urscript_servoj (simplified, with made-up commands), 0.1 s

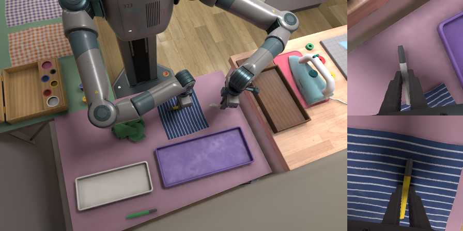R joints 74 8 -92 110 -106 91 -166, 446 71 15, 0 0 -100, -100 3 0, 14. L joints 76 52 -83 117 -100 90 -49, 531 268 63, 0 0 -100, 92 -40 0, 14. Torso joints 678. Base. Camera 830 -167 1019, -32 18 -93, 35 94 6
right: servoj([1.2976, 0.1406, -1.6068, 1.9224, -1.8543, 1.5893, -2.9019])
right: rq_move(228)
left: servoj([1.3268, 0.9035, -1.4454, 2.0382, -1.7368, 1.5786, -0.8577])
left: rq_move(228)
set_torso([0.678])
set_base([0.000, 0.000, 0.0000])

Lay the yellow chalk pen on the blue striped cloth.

right: servoj([1.3016, 0.1396, -1.6035, 1.9214, -1.8481, 1.5922, -2.9027])
right: rq_move(208)
left: rq_move(241)
set_base([0.000, 0.000, 0.0001])
